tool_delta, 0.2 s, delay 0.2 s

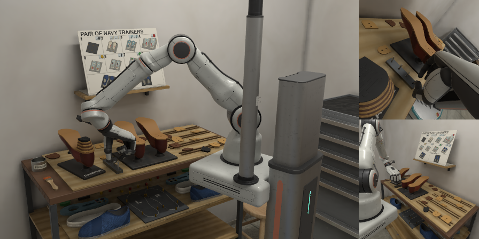R -258 657 1550, 0 100 1, 65 0 76, 4, tips 24 48 155, 25 85 157, 9 62 105, -14 57 94, -30 56 85. Base. Camera 717, 0 29 96, 100 0 0

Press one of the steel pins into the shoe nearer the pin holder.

R500500509500500500496t500507500i502491500m499500500r499500500l500500499
